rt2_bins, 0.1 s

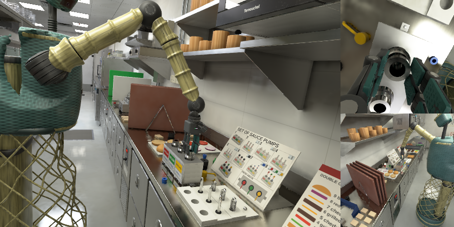R 751 -336 165, 0 0 -100, -99 -14 0, 38. Base. Camera 294 -1322 544, 31 93 -19, 95 -29 11

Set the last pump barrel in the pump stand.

0 128 128 125 128 129 128 127 128 128 128
